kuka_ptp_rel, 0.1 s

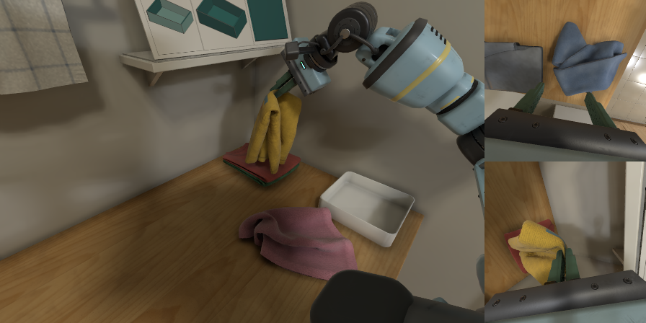R joints 144 85 -81 98 -95 72 -76, 556 -535 272, 73 1 -68, 68 0 73, 5. L joints 143 79 -81 108 103 -115 -58, 415 450 204, 1 -1 -100, -100 0 -1, 78. Torso joints 304. Base. Head -45 32. Camera 209 -63 426, 60 -60 -53, -71 -71 0

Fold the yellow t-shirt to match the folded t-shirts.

R: PTP_REL {A1 0.47, A2 -1.27, A3 0.75, A4 0.83, A5 0.01, A6 3.04, A7 1.85}
R: GRIP(5.7)
